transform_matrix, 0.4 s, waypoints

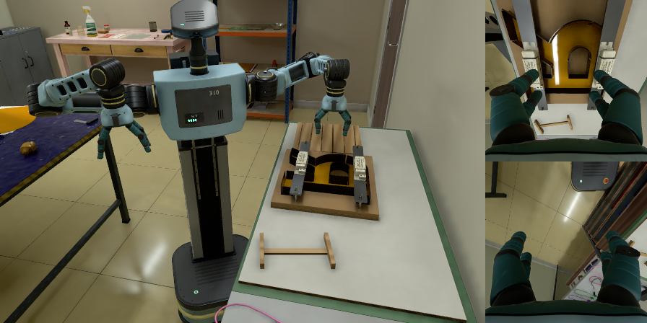R 337 -270 315, 0 0 -100, 0 100 0, 112, tips 19 -66 131, 19 66 131, -19 66 131, -19 -66 131. L 234 440 228, 0 0 -100, 48 88 0, 79, tips 19 48 131, 19 -47 131, -19 -47 131, -19 47 131. Base. Camera 1315 -144 794, -84 19 -50, 24 97 -3
right matrix: -1.000 0.000 -0.003 0.337 0.000 1.000 -0.001 -0.270 0.003 -0.001 -1.000 0.315; gripper: 0.112; thumb: 0.019 -0.066 0.131; index: 0.019 0.066 0.131; middle: -0.019 0.066 0.131; ring: -0.019 -0.066 0.131
left matrix: -0.879 0.476 0.003 0.234 0.476 0.879 0.003 0.440 -0.001 0.004 -1.000 0.228; gripper: 0.079; thumb: 0.019 0.048 0.131; index: 0.019 -0.047 0.131; middle: -0.019 -0.047 0.131; ring: -0.019 0.047 0.131
base: 0.000 0.000 0.000

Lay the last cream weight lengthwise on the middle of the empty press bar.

right matrix: -1.000 0.000 -0.002 0.337 0.000 1.000 0.000 -0.269 0.002 0.000 -1.000 0.316
left matrix: -0.879 0.476 -0.001 0.231 0.476 0.879 -0.005 0.437 -0.002 -0.004 -1.000 0.227; gripper: 0.080; index: 0.019 -0.048 0.131; middle: -0.019 -0.048 0.131; ring: -0.019 0.048 0.131
